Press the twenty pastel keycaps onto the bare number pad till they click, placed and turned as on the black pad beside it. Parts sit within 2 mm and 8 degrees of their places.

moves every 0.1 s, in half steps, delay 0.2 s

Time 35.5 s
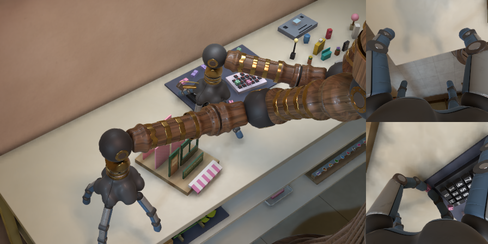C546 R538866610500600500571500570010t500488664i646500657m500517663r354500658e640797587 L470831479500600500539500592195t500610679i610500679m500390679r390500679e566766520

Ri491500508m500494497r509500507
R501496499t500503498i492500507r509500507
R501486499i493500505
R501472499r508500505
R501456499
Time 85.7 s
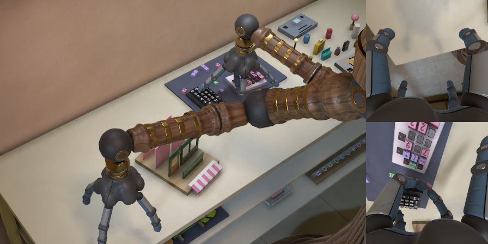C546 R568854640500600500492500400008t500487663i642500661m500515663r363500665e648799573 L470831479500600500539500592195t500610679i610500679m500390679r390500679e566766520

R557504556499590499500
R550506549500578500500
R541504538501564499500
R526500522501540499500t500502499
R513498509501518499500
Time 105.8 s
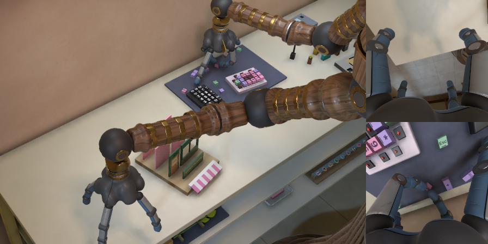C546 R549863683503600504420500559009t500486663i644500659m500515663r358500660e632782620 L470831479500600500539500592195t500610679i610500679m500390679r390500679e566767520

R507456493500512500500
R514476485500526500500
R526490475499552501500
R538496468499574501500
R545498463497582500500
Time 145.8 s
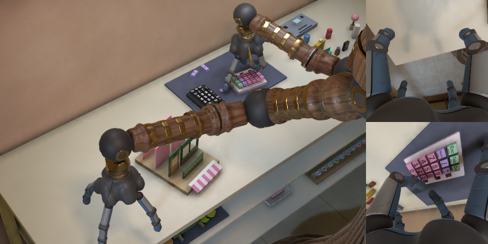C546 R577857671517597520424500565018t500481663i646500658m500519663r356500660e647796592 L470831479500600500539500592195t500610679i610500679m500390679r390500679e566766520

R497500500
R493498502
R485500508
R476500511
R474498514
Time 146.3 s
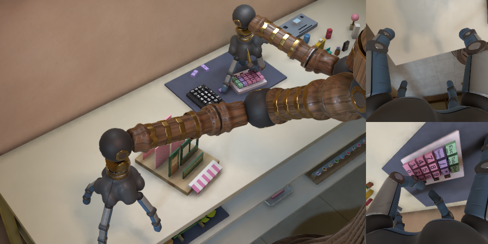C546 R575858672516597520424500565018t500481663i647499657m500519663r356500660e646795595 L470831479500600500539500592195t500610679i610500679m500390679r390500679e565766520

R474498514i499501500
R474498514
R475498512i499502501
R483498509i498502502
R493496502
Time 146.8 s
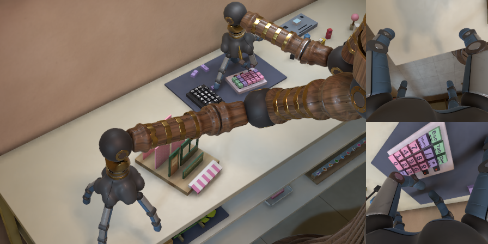C546 R568858677517597519424500565018t500481663i646500657m500519663r356500660e642792604 L470831479500600500539500592195t500610679i610500679m500390679r390500679e566767520

R499486499i498501502
R500476497i500499500
R501466499i501499499e499492516
R501460499
R503468497
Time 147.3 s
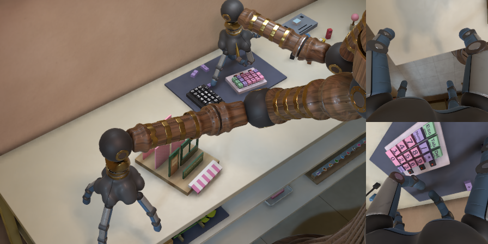C546 R566853677517597520424500565018t500481663i645500658m500519663r356500660e642791606 L470831479500600500539500592195t500610679i610500679m500390679r390500679e566766520

R501480496
hold
hold
R501498499
hold
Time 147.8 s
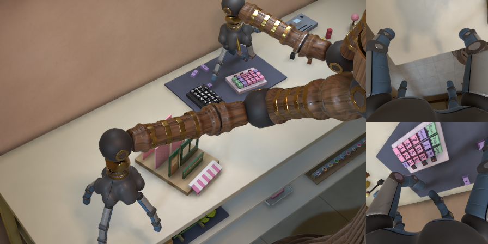C546 R566849677517597520424500565018t500481663i646500657m500519663r356500660e642791606 L470831479500600500539500592195t500610679i610500679m500390679r390500679e566766520

R500496497
R491498489497502503500
R477500475493506504500
R453508456490512507500
R434518439488516513500
R427526432485516516500
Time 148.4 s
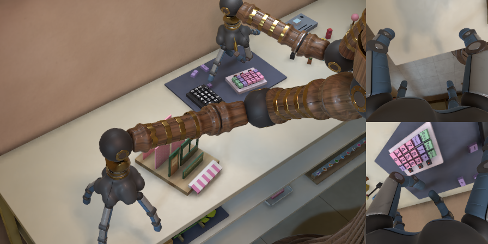C546 R560850672514598515427500568018t500481663i646500657m500519663r356500660e639790607 L470831479500600500539500592195t500610679i610500679m500390679r390500679e566766520

R427528432486516517500
R438524440488514516500
R452520452491512513500e486498500
R471512470495508509500
R485504484497504506500
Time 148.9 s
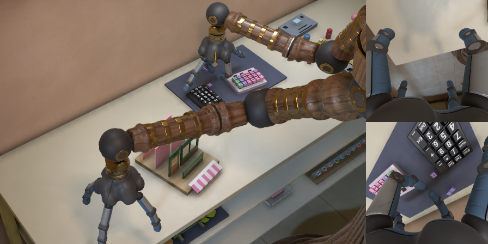C546 R542857655503600502438500578018t500481663i646500657m500519663r356500660e633790605 L470831479500600500539500592195t500610679i610500679m500390679r390500679e566766520

hold
hold
hold
hold
R500512497500496500500
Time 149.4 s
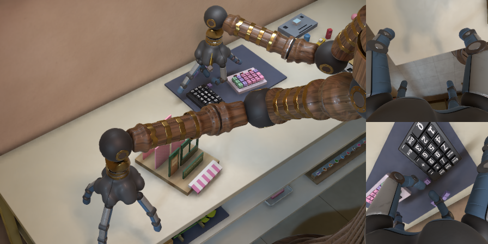C546 R540858653500600500439500579018t500481663i646500657m500519663r356500660e633790605 L470831479500600500539500592195t500610679i610500679m500390679r390500679e566766520

R500528494500494500500
R501530496
R501524499
R501514499
R500506497t500503500m500497500r498500498
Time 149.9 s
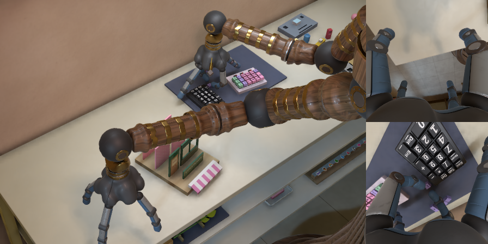C546 R540865653501600500437500578018t500481663i646500657m500519663r356500660e632790604 L470831479500600500539500592195t500610679i610500679m500390679r390500679e566766520

R501502496t500505500m500495500
Rt500505500
Rt500505500m500495500r497500497
Rt500505500m500495500
Rt500501499i499500501m500497498r497500497
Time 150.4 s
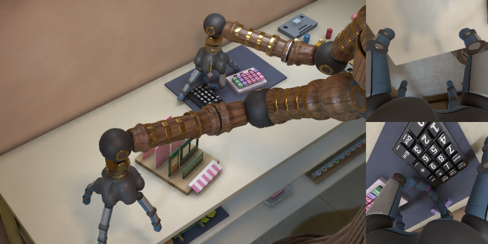C546 R540866653500600500437500578009t500486663i646500657m500515663r357500661e632790604 L470831479500600500539500592195t500610679i610500679m500390679r390500679e566766520

R501500499t500503496i494500505m500494495r501500501
Ri492500506r504500504
R501498499t500505497i492500506m500493496r506500505
R501486499i492500506r506500505
R503470497i492500505r506500504
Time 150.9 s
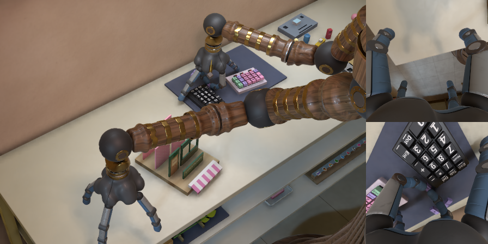C546 R540866653500600500437500578009t500486663i639500663m500514663r362500664e632790604 L470831479500600500539500592195t500610679i610500679m500390679r390500679e566766520

R503454497i492500505m500493495
R504446498i492500505r503500502
R514458505499502501500r506500503
R534476513499506501500
R570492524497514503500i495500503r506500503
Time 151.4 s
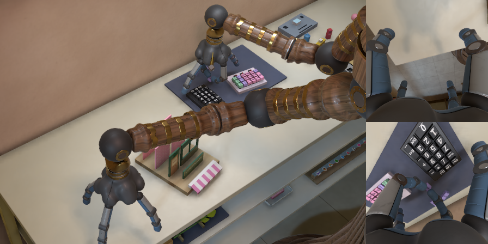C546 R541855653499600500438500578009t500486664i628500670m500515664r369500669e634790604 L470831479500600500539500592195t500610679i610500679m500390679r390500679e566766520

R596500535496518504500i495500503r506500503
R595504536496516504500
R576504527497514503500i496500502r504500503
R549502515
R523500508500504500500
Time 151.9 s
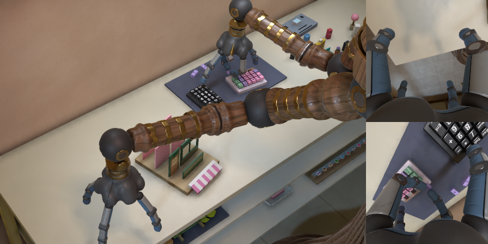C546 R562855662495600497449500586009t500486664i622500673m500515664r377500674e644795595 L470830479500600500539500592195t500610679i610500679m500390679r390500679e566766520

R509498503
Rr500500499
R500498497501500499500
hold
R501500496i501500500
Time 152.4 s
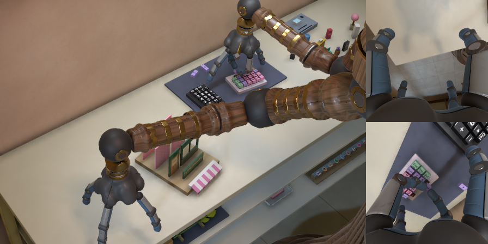C546 R565855663495600497451500587009t500486664i621500674m500515664r379500674e644795594 L470831479500600500539500592195t500610679i610500679m500390679r390500679e565766520

R503508497t500504497i503500499m500494496r498500499
R503516497i506500497m500495496r495500498
R501514499t500503498i507500496m500495497r492500496
R501508499i508500495r491500495
R501504499i508500495m500496497r492500495e503496511
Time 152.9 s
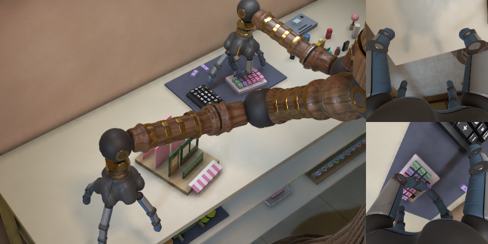C546 R565858663495600497451500587008t500486664i626500672m500514664r374500672e644796593 L470831479500600500539500592195t500610679i610500679m500390679r390500679e566766520

Rt500502499i505500497m500497498r496500497
Rt500501500i499500501m500499500r502500501
R500498497t500499500i495500503m500503501r505500503
Rt500498500
Rt500497500m500504501
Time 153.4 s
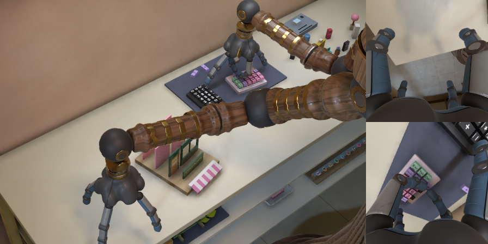C546 R566859663495600497451500587006t500487664i631500669m500513663r370500669e645795594 L470831479500600500539500592195t500610679i610500679m500390679r390500679e566766520

Rt500496500m500504500
Rt500494500i503500499m500505500r497500499
Ri510500494m500503500r490500493
Rt500498500i513500491m500502500r487500491
Ri512500491r490500492
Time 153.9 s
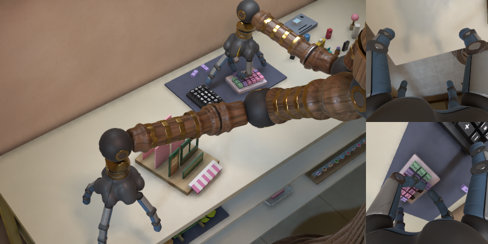C546 R565859663495600497451500587019t500481663i632500669m500519663r368500669e645795594 L470831479500600500539500592195t500610679i610500679m500390679r390500679e566766520

Ri509500493r491500493
Ri506500495
Rr495500496
R501496499r496500496
R501492499i502500498
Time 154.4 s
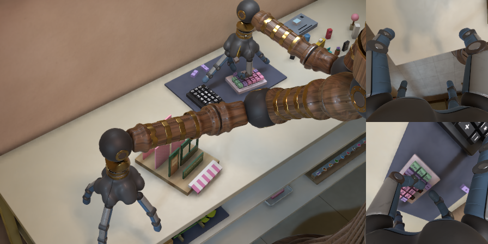C546 R565859663495600497451500587019t500481663i645500659m500519663r356500660e645795594 L470831479500600500539500592195t500610679i610500679m500390679r390500679e566766520

R500486497
R501478496
R503476497
R501478501501502499500
R500480514503506494500
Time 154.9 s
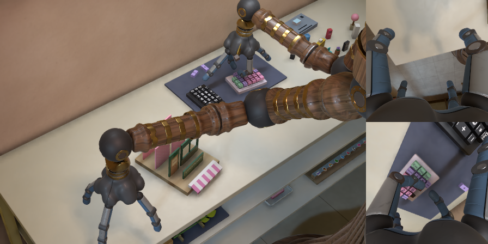C546 R566855663495600497451500587019t500480663i644500659m500519663r354500657e645795594 L470831479500600500539500592195t500610679i610500679m500390679r390500679e566766520

R503482532505514488500
R505484565509526478500
R507486589512536470500
R505488589510536469500
R504488572508528474500
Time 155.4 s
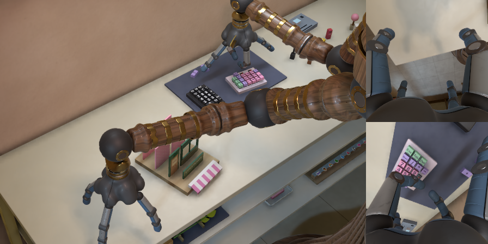C546 R567851677511599503468500595019t500480663i644500659m500519663r354500657e639789608 L470831479500600500539500592195t500610679i610500679m500390679r390500679e566766520

R504490542505518486500
R503492517503508494500
R503494503503502497500m500499499
R501496499501500499500
hold
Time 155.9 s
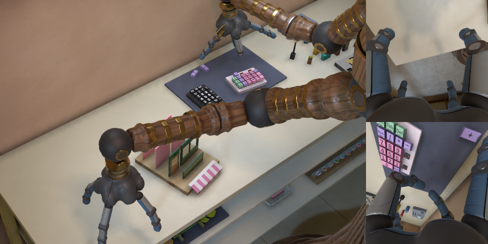C546 R568850689526597504484500599019t500481663i644500659m500519663r354500657e631782620 L470831479500600500539500592195t500610679i610500679m500390679r390500679e566766520

hold
R501516499
R503532497
R501532496
R501522496
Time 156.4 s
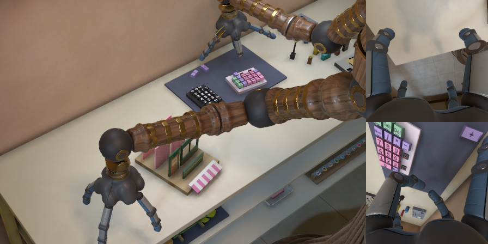C546 R568854689526596504483500599018t500481663i644500659m500519663r354500657e631782620 L470831479500600500539500592195t500610679i610500679m500390679r390500679e566766520

R503512497
R503506497i502500498
R504502493
R509500487i502500498e507502501
R518500478
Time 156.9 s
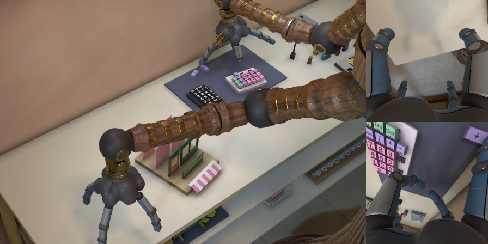C546 R568857688525597504484500599018t500481663i645501659m500519663r354500657e631782619 L470831479500600500539500592195t500610679i610500679m500390679r390500679e566766520

R525500474i502499497
R519500477
R512498484i499498500
R505490491
R504480496i500498500
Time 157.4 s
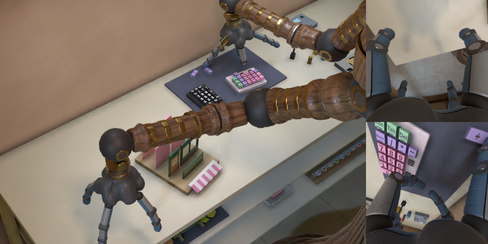C546 R572857684525597504484500599018t500481663i644501659m500519663r354500657e636786614 L470831479500600500539500592195t500610679i610500679m500390679r390500679e566766520

R503466497i501499498
R501458499i503501497
R501466499
R500478497i507501494
R500490497
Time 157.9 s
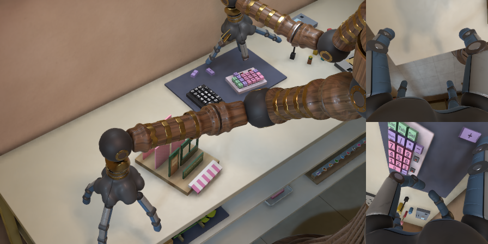C546 R572850684525597504483500599018t500481663i638500664m500519663r354500657e636786615 L470831479500600500539500592195t500610679i610500679m500390679r390500679e566766520

hold
Ri504500496
hold
R500496497t500498499i502500498m500503500
R490496493500494503500t500492499i504500496m500509500
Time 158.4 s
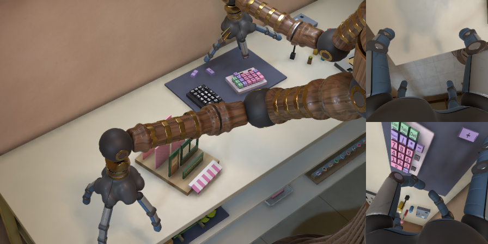C546 R572849684526597504483500599018t500481663i643500660m500519663r354500657e636785615 L470831479500600500539500592195t500610679i610500679m500390679r390500679e566766520

R473500488499486507500t500491500m500510501
R446510479496474513500m500508500
R424518473494462519500
R414524469494458521500m500501500
R415528470491458522500
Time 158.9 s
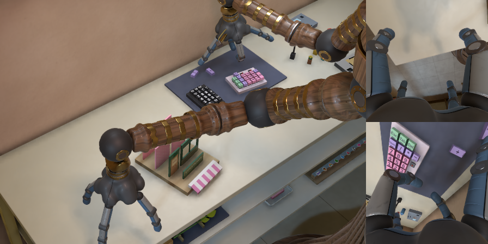C546 R560851680516599505465501594037t500472663i643500660m500528663r354500657e634785614 L470831479500600500539500592195t500610679i610500679m500390679r390500679e566766520

R426524474491462519500
R441518481493470516500e484486518
R464510486496482510500
R484504493497492506500
R493498496
